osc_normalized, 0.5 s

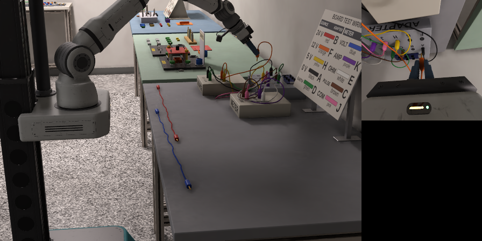R 790 325 157, 63 -2 -78, 4 100 1, 12. Base. Camera 218 -1826 590, 11 94 -32, 99 -12 -1

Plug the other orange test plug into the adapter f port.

[0.061, 0.024, -0.279, -0.024, -0.025, 0.031, 0.99, 0.000, 0.000, 0.000]
